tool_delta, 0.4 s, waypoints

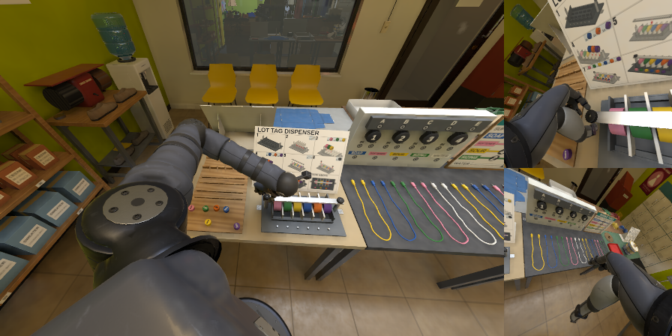R 524 177 71, 0 100 0, 72 0 69, 96, tips 15 -12 123, 21 106 124, 4 106 125, -13 107 122, -28 104 102. L 64 581 409, -1 100 -1, 45 0 -89, 18, tips 14 -24 124, 16 -70 125, 6 -44 74, -10 -40 66, -22 -39 60. Base. Head 46 45. Camera 681, 0 71 70, 100 0 0

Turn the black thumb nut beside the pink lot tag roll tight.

R502499499500500500500 L499499500500500500501t501500500i500500500m500500500r500500500l500500500 B500500500 E499500
